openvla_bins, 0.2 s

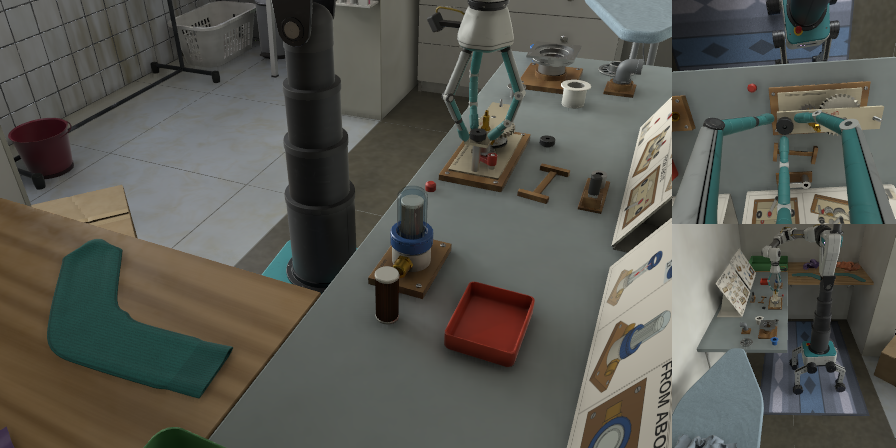R 234 -155 1038, 5 82 56, 87 -31 38, 36, tips 0 -24 199, 21 12 199, -21 13 199. Base. Camera 1377, -5 -83 -56

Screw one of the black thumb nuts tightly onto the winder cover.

128 128 128 128 128 128 46 128 131 128 125 127 128 130 127 128 128 128 128
